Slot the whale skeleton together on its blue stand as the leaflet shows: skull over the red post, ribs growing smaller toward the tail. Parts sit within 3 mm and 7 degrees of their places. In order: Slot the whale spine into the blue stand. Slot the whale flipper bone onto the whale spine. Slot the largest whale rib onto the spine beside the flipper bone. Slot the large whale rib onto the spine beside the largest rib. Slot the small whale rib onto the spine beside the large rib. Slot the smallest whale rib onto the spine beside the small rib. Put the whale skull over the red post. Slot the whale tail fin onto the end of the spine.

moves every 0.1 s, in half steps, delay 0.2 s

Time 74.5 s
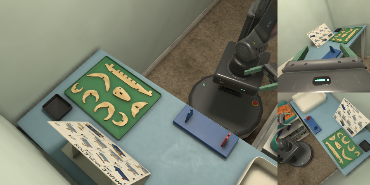C558 R605727397403507479482532593110e639650457

hold
B502496497
B507487490
B514475481
B520463473
B524455466
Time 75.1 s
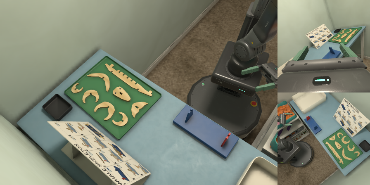C558 R600727398402507481484532593110e636650457

B526450462
B527448461
R500500500 B526450463
B523456467
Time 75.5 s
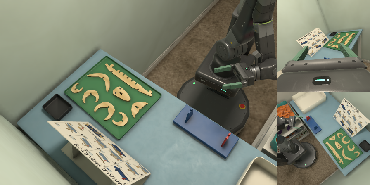C558 R567727403401507491494532594110e612650458

B518465473
B512476481
B506489491
hold
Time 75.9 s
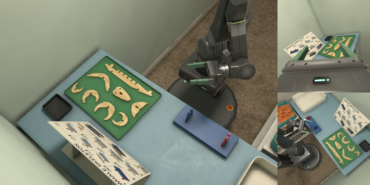C558 R539727411400507501503532595110e587650461

hold
hold
hold
R489492505500502497460
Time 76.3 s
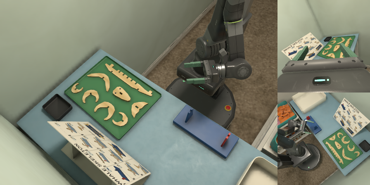C558 R538727411400507502504532595110e584650462

R476488510500506493460
R449508523502512484460
R426530531504516478500
R417544536503520475469
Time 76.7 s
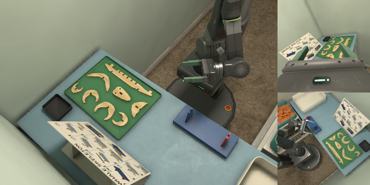C558 R533726413401511505508532594100e583649465

R417550539502520474500
R419554540502520474500
R421554541502520474500
R422556543500518476500
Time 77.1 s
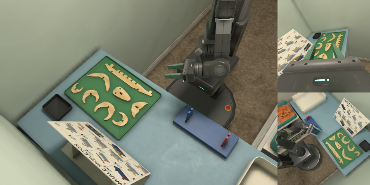C558 R517734420405527518526527593058e579649467

R424556544499518474500
R424554544499518474500
R426554545500516476500
R427556546500516476500
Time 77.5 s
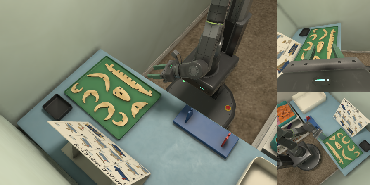C558 R498748431418547533546519587058e574650461

R428556549499514477500
R428554549498514479500
R430554548500514480500
R433558548500512480500
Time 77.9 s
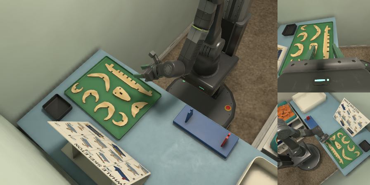C558 R481760441432560542559510580058e562652455

R439558547498510482500
R450554538499508487500
R465548529500506493500
R480540518500502497500
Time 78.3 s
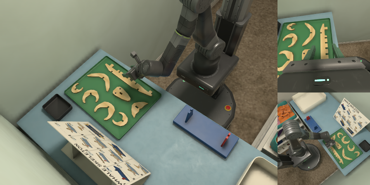C558 R467773451446569547567501575058e546657450

R491532509
R499518504
hold
R502498501
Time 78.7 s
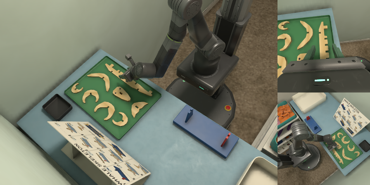C558 R463781455448571548568500573058e535662448

hold
hold
hold
R503498500
hold
hold
R502498501
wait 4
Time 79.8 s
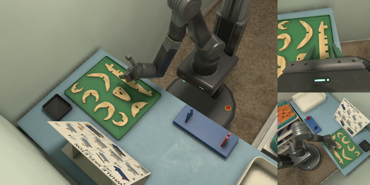C558 R463781455448571548568500574058e535662448

hold
R495516506
R487536511
R485542511
R490540507
R496532505
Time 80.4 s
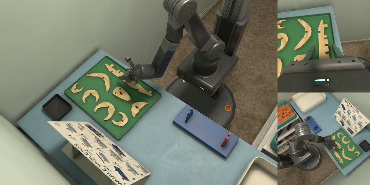C558 R461786456448571548568500573058e531664447

R500522503
R502512501
R503504500
hold
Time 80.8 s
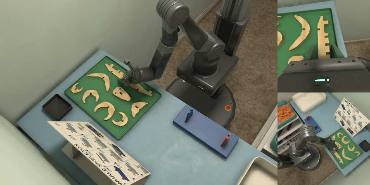C558 R459792457448571548568500574058e524669446

hold
R503500500498498499469
hold
R502500501500500500500
hold
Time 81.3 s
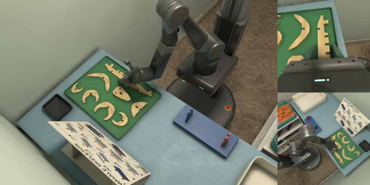C558 R460793457448571547567500574058e524669446

hold
hold
hold
hold
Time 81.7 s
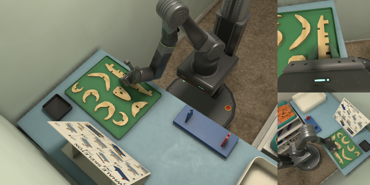C558 R460793457448571548568500574039e524669446

R500490500
R500474500
R502464501
R503466500
R503476500
R502486501
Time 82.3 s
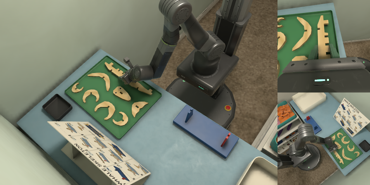C558 R459788457448571547567500574039e527666447

hold
hold
hold
R508484499498504499500
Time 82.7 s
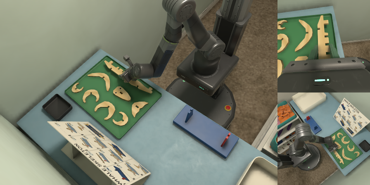C558 R460785457448571548567500574039e530665448

R521470495495508496500
R540464492489516492500
R556468491485524487500
R564474487485528484500
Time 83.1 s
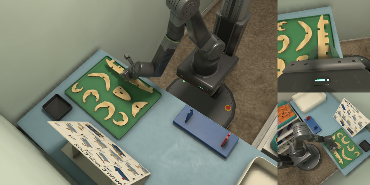C558 R463781457452573548571501571039e534663449

R566480484483528483500
R567484482481528482500
R567486479482528480500
R565490475482526480500
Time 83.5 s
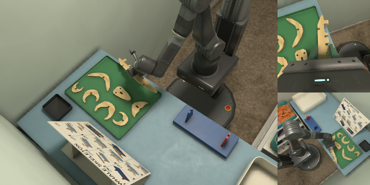C558 R476776453470584545584500555039e545657451

R563492474480526480500
R562492473480526480500
R563494471481524479500
R561494470481524479500
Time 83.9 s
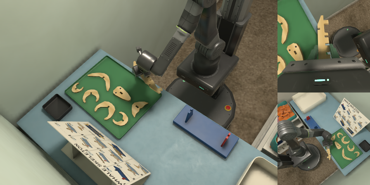C558 R488774449489592538592495540039e553654454

R559494469481526479500
R558494468478526479500
R558494468478524479500
R558492468481524479500
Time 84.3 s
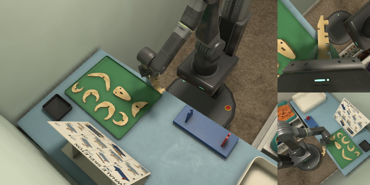C558 R503773441512597522596484521039e557653457

R556492467481524479500
R557492465479524478500
R556490464479524478500
R553488464482524477500
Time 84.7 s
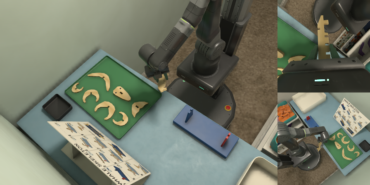C558 R516771433529596503595471508039e560652460

R553490464482526477500
R553490464479526478500
R551488463479524478500
R550486462481524479500
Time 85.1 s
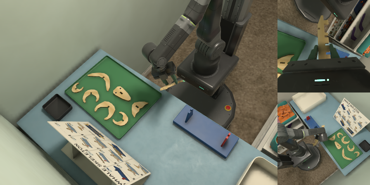C558 R526769426541590485591458497039e562651463

R549486464482524477500
R547484462482524477500
R545484461481524479500
R544484460481524479500
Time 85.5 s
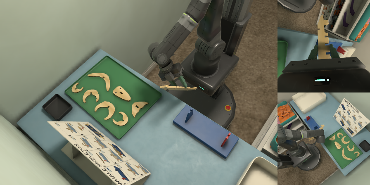C558 R539766416552577462579441488039e564650465

R544484460480524476500
R541484460480524476500
R539484459482524477500
R539482459482524477500
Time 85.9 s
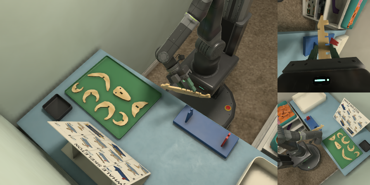C558 R548763407554561442566426484039e565650466

R538482458482524477500
R533484457482526477500
R530484455482526477500
R528484454484524478500
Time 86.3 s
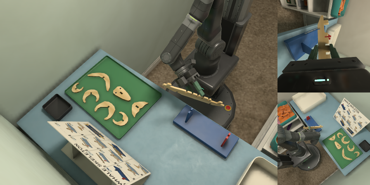C558 R557759398551542425549414485039e565650465

R527484453485524477500
R526486454483526475500
R524488453485526477500
R520490452485526477500
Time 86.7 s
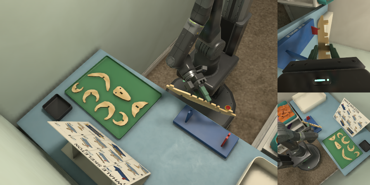C558 R563755387541524412531406489039e562651461

R518492454485526477500
R515500452486526478500
R512510452488526479500
R508522459491524481500
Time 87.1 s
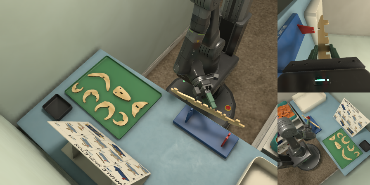C558 R567753377527510404515401494039e555655450

R503532468493520485500
R501538481496512492500
R501536496
R500520503
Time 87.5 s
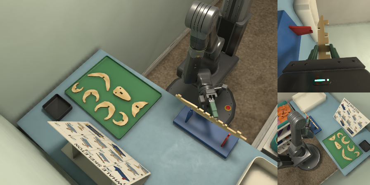C558 R568759367509500400500400500039e549664429

R500506503
hold
hold
hold
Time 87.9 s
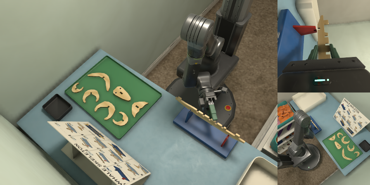C558 R568762367508500400500400500039e545671420

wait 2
R502500501499500502500
R501502498
R501510498
R502516501
R502516501
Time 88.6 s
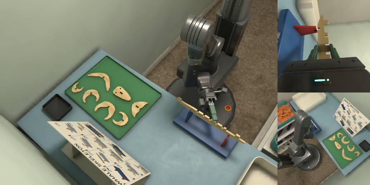C558 R569763367508499400500400501039e544672419

R500512500
R500512500
R500510503
R500506503
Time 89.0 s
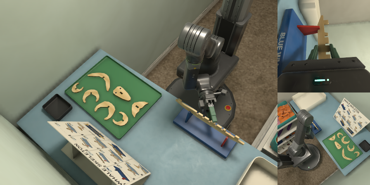C558 R569767367508499400500400501039e542676414

hold
hold
hold
R500504500
R500510500
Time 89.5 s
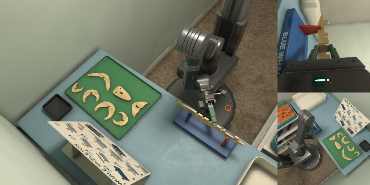C558 R569768367508499400500400501039e540679412

hold
hold
hold
R502500501500500500515
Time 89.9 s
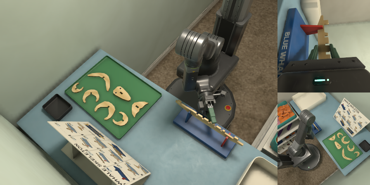C558 R569769367508499400500400501039e539681411

R502498501500500500513
hold
hold
hold
hold
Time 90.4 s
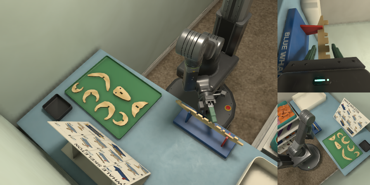C558 R569769367508499400500400501054e540680411

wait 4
R499500504
hold
hold
hold
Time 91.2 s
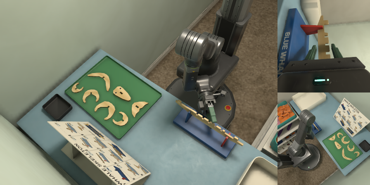C558 R568769367508499400500400501052e539681411

R498498520
R497496542
R495488548504494495500
R493478547510488490500
R486472547519486484500
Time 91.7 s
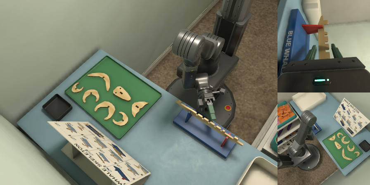C558 R568769371508499400500400501052e535682412

R479474546524486480500
R471480551528492481500
R465486551530498482500
R457488553532502483500
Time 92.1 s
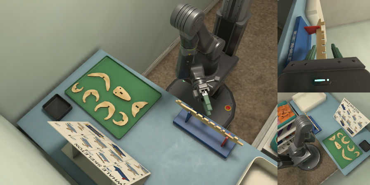C558 R565764382518510402489401488052e538665436

R445490552531508485500
R434492551531514488500
R424494547531516488500
R420494543533518489500
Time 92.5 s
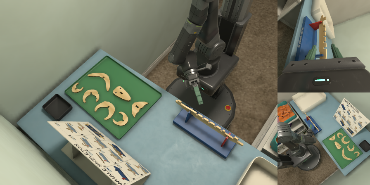C558 R555761394520530407476409466052e558652462

R416496541531518491500
R414498537530520492500
R413502536530520492500
R414504534530520492500
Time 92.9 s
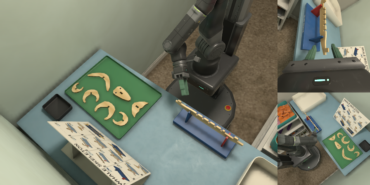C558 R538760404512550414464422450052e573649473

R414506534531520495500
R414506534531520495500
R414506534529522494500
R414508534529522494500
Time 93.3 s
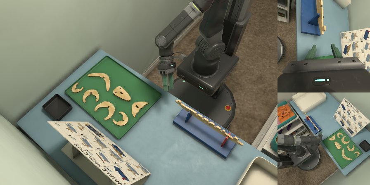C558 R521761411504566425453435441052e574649474

R417508534531522495500
R418508532531522495500
R418508532530520497500
R418510532530520497500
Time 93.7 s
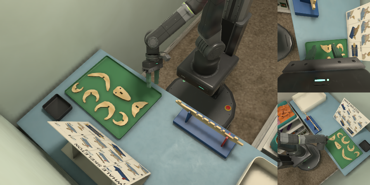C558 R499762421495583444438453437052e568649471

R421510531530522497500
R423510531531522498500
R426512531531522498500
R426512531530522499500
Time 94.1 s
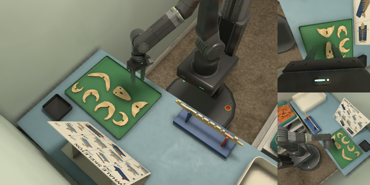C558 R480764429491593464427469439052e557651466

R429512530530522499500
R432514530528522498500
R433516531530522499500
R433516531530522499500
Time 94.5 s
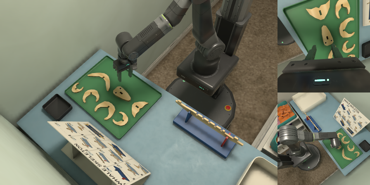C558 R464766436488599488417483447052e545655460

R436516530530520499500
R439522530529520501500
R443524531528520503500
R457528526523516502500
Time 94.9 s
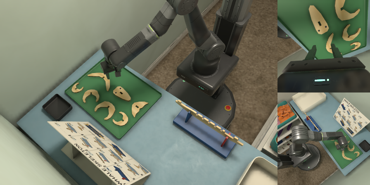C558 R448769443489599512409495459052e531663454

R472532519516510502500
R487534511509506501500
R498532506
R503518502
